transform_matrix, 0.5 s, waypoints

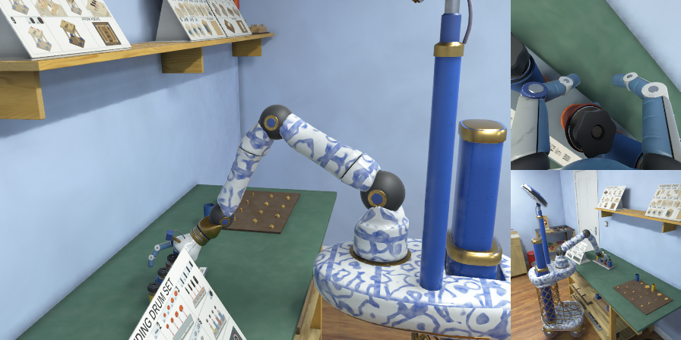R 689 45 68, 69 33 -64, 41 -91 -2, 52, tips 0 -34 147, 30 17 146, -28 15 145. Base. Camera 44 1272 772, 26 -92 -28, -97 -26 -3
matrix: 0.589 0.413 0.695 0.689 0.249 -0.911 0.330 0.045 0.769 -0.021 -0.639 0.068; gripper: 0.052; thumb: 0.000 -0.034 0.147; index: 0.030 0.017 0.146; middle: -0.028 0.015 0.145
base: 0.000 0.000 0.000

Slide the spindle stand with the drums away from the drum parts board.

matrix: 0.598 0.399 0.695 0.691 0.235 -0.916 0.324 0.035 0.766 -0.031 -0.642 0.066; gripper: 0.057; thumb: 0.000 -0.035 0.147; middle: -0.040 0.004 0.145
